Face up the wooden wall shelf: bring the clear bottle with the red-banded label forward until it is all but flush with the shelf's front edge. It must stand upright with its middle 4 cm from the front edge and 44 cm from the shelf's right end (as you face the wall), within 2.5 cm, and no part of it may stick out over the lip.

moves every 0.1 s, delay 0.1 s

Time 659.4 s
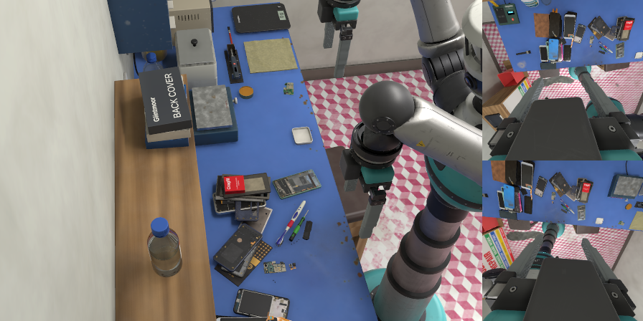C551 R550690469500600500486500599080e590653517 L549688378499600500485500599080e608660367

hold
R496503496499499502500
R489507491498498505500e491505503
R481512484496496508500e484510505
R473515477494494512500e482512505
R469517473493493514500e486510503
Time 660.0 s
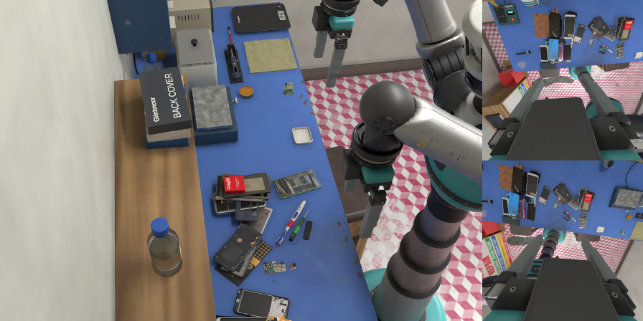C551 R544694463491600496481503598080e587655518 L549688378499600500485500599080e609660367

R469518472492493514500e490507502
R469518472492493515500
R469518473492494515500
R469517473492494515500
R469517472493493515500
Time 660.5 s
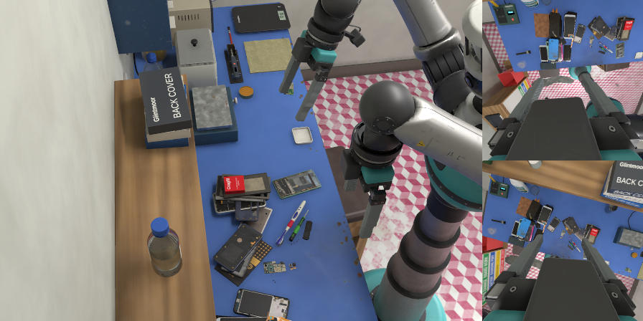C551 R527703448467592479467509594080e580660519 L549688378499600500485500599080e608660367

R468517472493493515500e490507496
R468517472492493515500e490507495
R469516472492493515500
R470517472493493515500
R470516473493493515500
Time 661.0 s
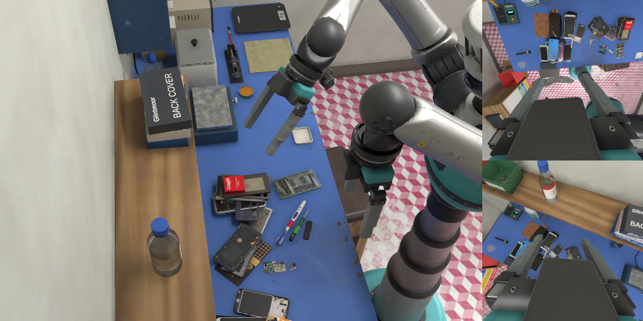C551 R510712433448576462452511587080e574664516 L549688378499600500485500599080e608660367

R470516473493493515500
R470516473492493515500
R470516472492493515500e480518486
R471516473493493515500e475528489
R471516474493494515500e472539492
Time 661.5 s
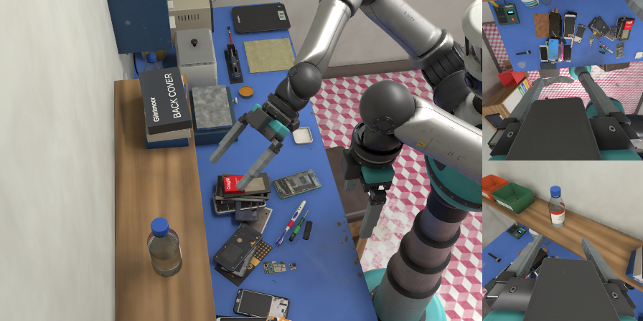C551 R495721417437554444438508578080e564671510 L549688378499600500485500599080e608660367

R471516473493494515500
R470517473492493515500
R475514478493494512500
R483510487496497508500
R491504495498499505500
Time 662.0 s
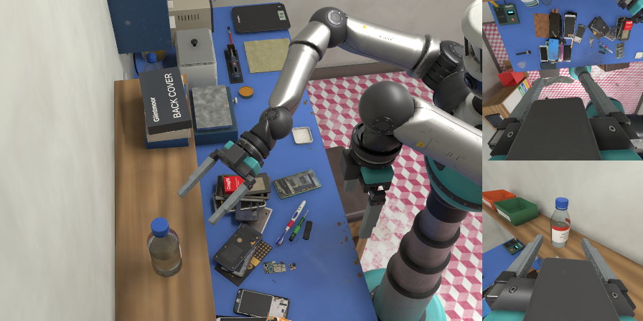C551 R481729404434531431428502569080e551695505 L549688378499600500485500599080e609660367

hold
R499500500
hold
hold
R499501496
R496502489
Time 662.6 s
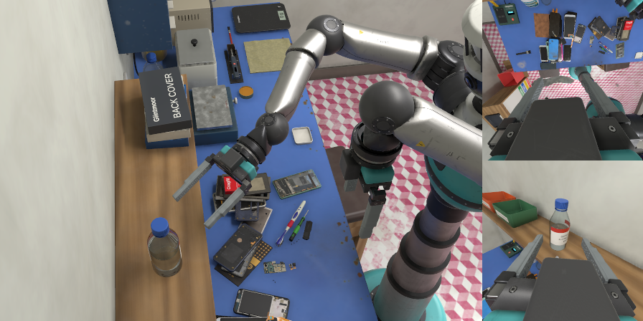C551 R480730403434528430428500569080e550700504 L549688378499600500485500599080e608660367

R490505480
R481509475
R476511473
R474511473
R477510476
